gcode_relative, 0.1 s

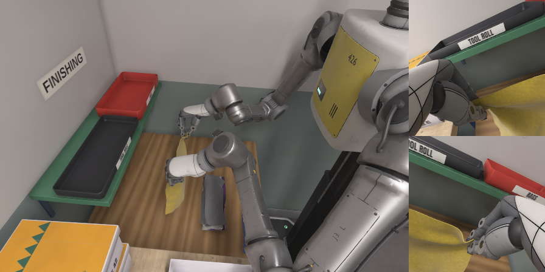R 541 -104 281, 22 15 -96, 96 -22 18, 0, tips 18 46 135, 25 56 136, 6 50 133, -11 51 131. L 542 113 282, 22 -16 -96, -96 -23 -19, 0, tips 17 -43 136, 18 -57 136, 7 -48 68, -11 -46 60. Base. Camera 437 574 885, 3 -75 -66, -100 -8 4

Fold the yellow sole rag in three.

G4 P0
